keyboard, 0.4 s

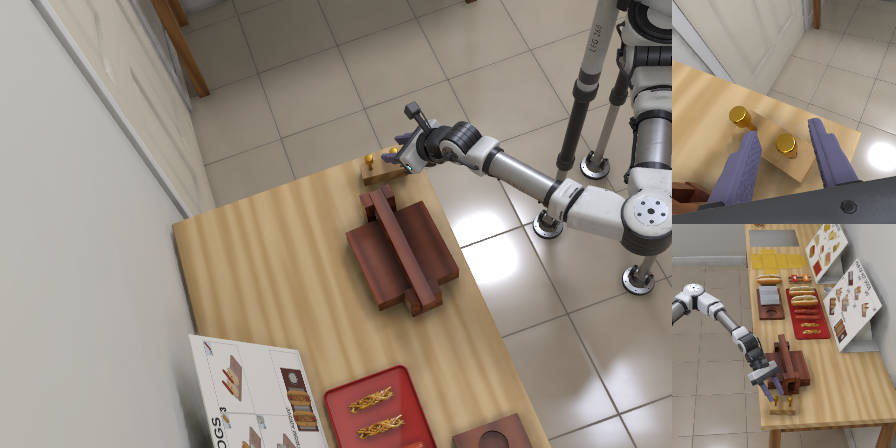R -70 1365 879, -60 67 43, 58 1 81, 42. Base. Camera 1456, -13 88 46, 99 14 0

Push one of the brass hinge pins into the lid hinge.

> a1 f4 w1 x40
